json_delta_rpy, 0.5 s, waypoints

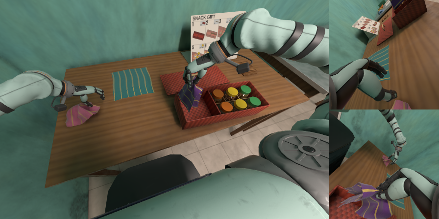R 383 -215 241, 0 0 -100, 27 96 0, 0, tips 12 30 106, 20 40 105, 2 43 106. L 510 182 103, 0 0 -100, -50 87 0, 46, tips 13 -10 105, 18 -69 106, 3 -69 105. Base. Head -17 52. Camera 133 -23 544, 48 -18 -86, -29 -96 4

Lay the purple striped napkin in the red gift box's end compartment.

{"right": {"position": {"x": -7.4, "y": -100.4, "z": -11.6}, "rotation": {"roll": -0.2, "pitch": 0.2, "yaw": 0.1}, "thumb": {"thumb_x": 2.1, "thumb_y": 21.3, "thumb_z": -7.2}, "index": {"index_x": -3.9, "index_y": -9.9, "index_z": -4.0}, "middle": {"middle_x": 1.5, "middle_y": -6.4, "middle_z": -2.9}}, "left": {"position": {"x": 0.1, "y": 0.0, "z": -0.1}, "rotation": {"roll": 0.0, "pitch": 0.0, "yaw": 0.1}, "thumb": {"thumb_x": 0.1, "thumb_y": 0.5, "thumb_z": 0.0}, "index": {"index_x": 0.0, "index_y": -0.2, "index_z": 0.0}, "middle": {"middle_x": 0.0, "middle_y": -0.1, "middle_z": 0.0}}, "base": {"forward": 0.1, "left": 0.2, "turn_left": 0.0}}
